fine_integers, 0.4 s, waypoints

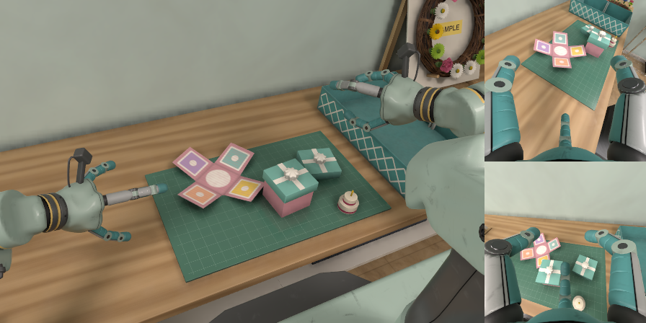R 503 -310 1108, 89 27 -36, 3 -83 -56, 76, tips 0 -52 147, 37 21 147, -37 21 147. L 516 151 964, 36 -80 -48, -54 -60 59, 142, tips 0 82 147, 71 -41 147, -71 -41 147. Base. Camera -19 199 1540, 65 -34 -68, -41 -91 7
50331,-31022,110791,-22092,3823,-13655,7581,0,-5208,14670,3708,2140,14684,-3708,2139,14685,51630,15078,96418,21174,-4289,7552,14210,0,8200,14657,7110,-4103,14653,-7110,-4104,14653,0,0,0

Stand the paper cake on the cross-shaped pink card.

49892,-31644,106002,-22298,7219,-11442,4688,0,-3427,14471,1741,1017,14188,-1741,1015,14188,54537,15009,92494,23305,-1471,5112,14210,0,8202,14656,7111,-4104,14652,-7110,-4105,14652,7,0,0
